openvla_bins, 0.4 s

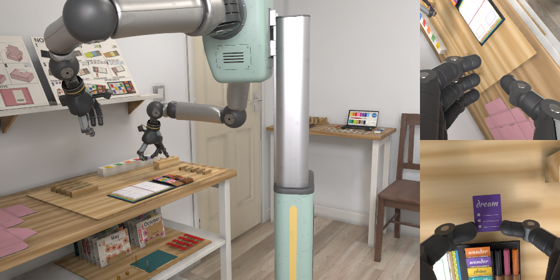R -273 85 1810, -18 91 38, 63 -19 76, 23, tips 0 -23 129, 23 93 137, 0 18 131, -23 94 136. L -363 -41 1245, 10 66 74, 7 74 -67, 22, tips 0 21 145, 23 -19 146, 0 -19 146, -23 -19 147. Base. Camera 1300, -3 -98 -19

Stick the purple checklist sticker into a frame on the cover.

128 150 56 121 132 114 17 128 128 128 128 128 128 128 128 128 128 128 128 128 128 128 128 128 128 46 128 128 128 128 128 128 128 128 128 128 128 128 128 128 128
